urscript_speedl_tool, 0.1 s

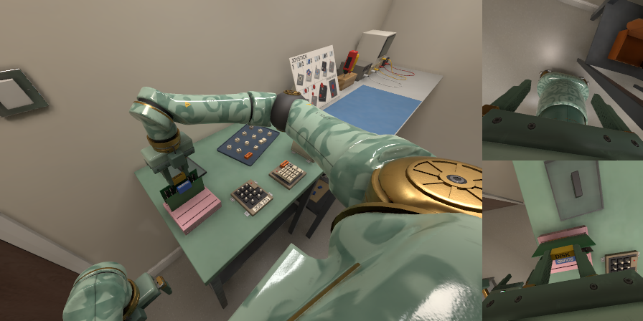R -180 385 334, -4 100 4, 71 0 71, 39. L -238 577 60, 0 100 0, 72 0 69, 110. Base. Head -44 44. Camera 1358, 0 70 72, 100 0 0

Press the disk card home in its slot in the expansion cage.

speedl(in_tool([0.000, 0.035, -0.226, 0.00, 0.00, 0.00]), a=5) # right
rq_move(254) # right
speedl(in_tool([0.000, 0.000, 0.000, 0.00, 0.00, 0.00]), a=5) # left
rq_move(0) # left
set_base([0.000, 0.000, 0.00])
set_head([0.00, 0.00])
